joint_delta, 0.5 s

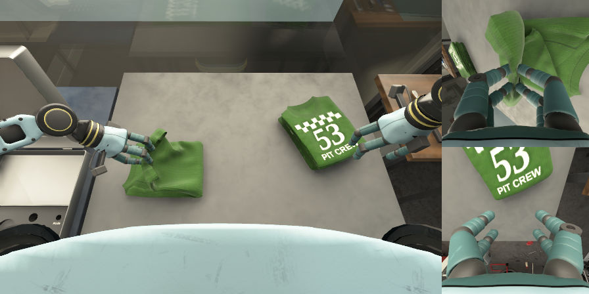R joints 70 97 -81 131 85 -80 124, 332 -364 200, 0 1 -100, 0 -100 -1, 64, tips 18 -40 131, 19 39 131, -19 39 131, -19 -40 131. L joints 52 81 -84 118 108 -46 -71, 350 206 117, 0 -61 -79, -1 79 -61, 2, tips 19 9 128, 19 -9 130, -19 -11 130, -19 7 128. Torso joints 780. Base. Head 0 64. Camera 114 0 659, 43 0 -90, 0 -100 0

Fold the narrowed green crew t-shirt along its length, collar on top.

R500500500500500500500501t500500500i500501500m500501500r500499500 L448489496415621521328498t500475485i500539468m500540468r500464471 B500500500
